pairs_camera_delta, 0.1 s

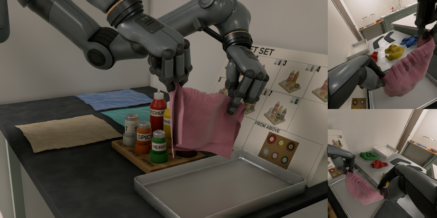R 17 -44 673, 17 84 52, 79 20 -58, 0, tips 13 45 120, 24 52 123, 6 45 63, -14 43 56. L 146 -2 789, -26 96 12, -53 -24 81, 0, tips 10 -43 123, 24 -48 124, 6 -45 63, -14 -43 56. Base. Camera 390, 1 -96 -28

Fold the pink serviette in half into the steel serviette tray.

R: position x=-2 y=+10 z=+12 rotation rx=-2.0 ry=+2.4 rz=+2.9 grip=+1 thumb thumb_x=+7 thumb_y=+17 thumb_z=-8 index index_x=-1 index_y=-18 index_z=-9 middle middle_x=+0 middle_y=+0 middle_z=+0 ring ring_x=+0 ring_y=+0 ring_z=+0 | L: position x=+9 y=-5 z=+10 rotation rx=+3.1 ry=+1.7 rz=-4.8 thumb thumb_x=+9 thumb_y=-20 thumb_z=-7 index index_x=-2 index_y=+19 index_z=-10 middle middle_x=+0 middle_y=+0 middle_z=+0 ring ring_x=+0 ring_y=+0 ring_z=+0 | base forward=+0 left=+0 turn_left=+0.0
